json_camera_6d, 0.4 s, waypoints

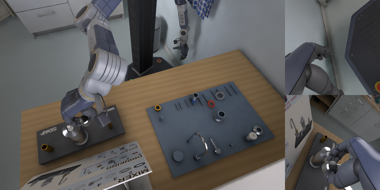R -183 78 513, 1 50 87, -98 18 -10, 23, tips 16 28 124, 24 65 125, 6 67 125, -10 43 56, -22 42 51. L 314 -368 1448, -31 12 94, -57 -81 -9, 96, tips 15 12 123, 21 -106 124, 4 -106 125, -13 -107 122, -28 -104 102. Base. Camera 1505, 0 -50 -86
{"right": {"position": [-0.183, 0.078, 0.513], "rotation": [0.209, 0.846, -0.490, -0.978, 0.183, -0.100], "gripper": 0.023, "thumb": [0.016, 0.028, 0.124], "index": [0.024, 0.065, 0.125], "middle": [0.006, 0.067, 0.125], "ring": [-0.010, 0.043, 0.056], "little": [-0.022, 0.042, 0.051]}, "left": {"position": [0.314, -0.368, 1.448], "rotation": [-0.756, 0.569, -0.324, -0.575, -0.814, -0.088], "gripper": 0.096, "thumb": [0.015, 0.012, 0.123], "index": [0.021, -0.106, 0.124], "middle": [0.004, -0.106, 0.125], "ring": [-0.013, -0.107, 0.122], "little": [-0.028, -0.104, 0.102]}, "base": [0.000, 0.000, 0.000]}

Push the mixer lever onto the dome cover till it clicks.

{"right": {"position": [-0.182, 0.079, 0.513], "rotation": [0.209, 0.847, -0.489, -0.978, 0.183, -0.101], "gripper": 0.008, "thumb": [0.019, 0.055, 0.114], "index": [0.022, 0.051, 0.121], "middle": [0.006, 0.054, 0.120], "ring": [-0.010, 0.043, 0.056], "little": [-0.021, 0.042, 0.051]}, "left": {"position": [0.314, -0.368, 1.448], "rotation": [-0.756, 0.568, -0.325, -0.574, -0.814, -0.088], "gripper": 0.096, "thumb": [0.015, 0.012, 0.123], "index": [0.021, -0.106, 0.124], "middle": [0.004, -0.106, 0.125], "ring": [-0.013, -0.107, 0.122], "little": [-0.028, -0.104, 0.102]}, "base": [-0.004, 0.002, -0.072]}
